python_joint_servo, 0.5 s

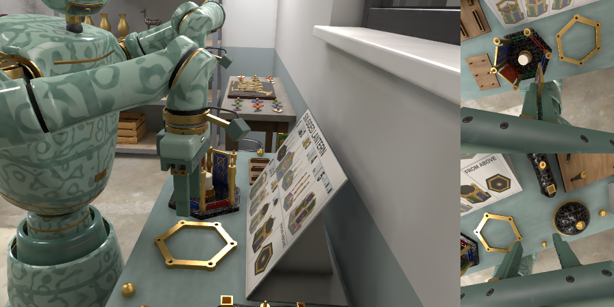R joints 112 59 -84 99 138 -125 82, 539 -333 222, 1 0 -100, 3 -100 0, 52. L joints 132 14 -95 103 147 -104 102, 439 1 267, 1 1 -100, -31 -95 -1, 4. Torso joints 184. Base. Camera 709 -824 516, -19 91 -38, 98 22 3
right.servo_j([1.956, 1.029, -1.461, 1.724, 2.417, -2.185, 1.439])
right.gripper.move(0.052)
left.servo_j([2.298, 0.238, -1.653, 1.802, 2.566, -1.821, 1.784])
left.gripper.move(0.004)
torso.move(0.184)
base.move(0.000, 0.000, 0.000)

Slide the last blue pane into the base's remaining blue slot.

left.servo_j([2.106, 0.172, -1.732, 1.854, 2.283, -1.664, 1.790])
left.gripper.move(0.000)
